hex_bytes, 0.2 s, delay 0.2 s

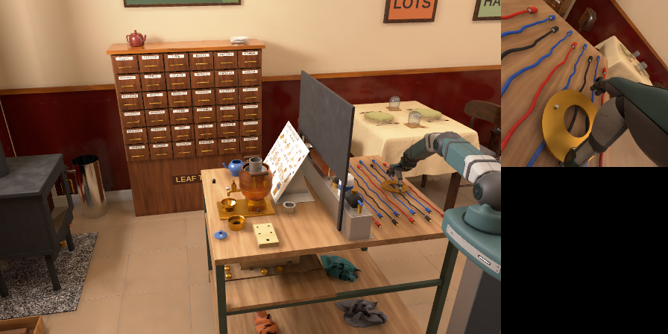R 719 948 1778, 0 100 1, 4 -1 100, 96, tips 15 -32 111, 21 125 112, 4 125 113. Base. Camera 974, 0 43 90, 100 1 0

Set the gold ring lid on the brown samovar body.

80280283B800800800000800800800800800800800800800800800800
